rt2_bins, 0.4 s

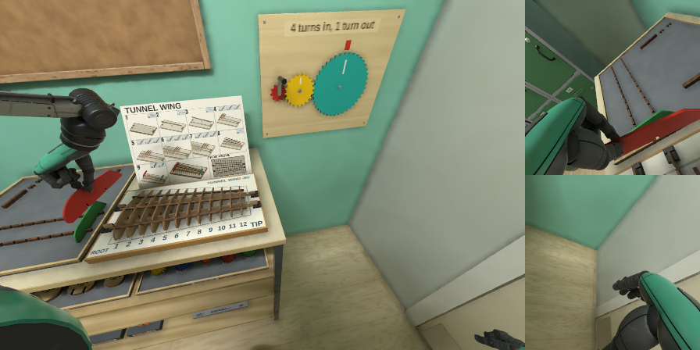R 301 -433 711, 0 0 -100, 100 0 0, 96, tips 15 -12 123, 21 106 124, 4 106 125, -13 107 122, -28 104 102. L 345 558 1003, -12 7 -99, 48 -87 -12, 0, tips 15 -40 124, 16 -54 126, 6 -45 64, -10 -43 57, -22 -41 52. Base. Head 15 30. Camera 152 24 1287, 75 23 -62, 26 -96 -4

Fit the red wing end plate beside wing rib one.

0 128 128 128 128 128 128 0 128 128 128 128 128 128 128 128 128 128 128 128 128 128 128 129 112 93 128 130 130 255 128 128 128 128 128 128 128 128 128 128 128 128 128 128 128 128 128 128 128 128
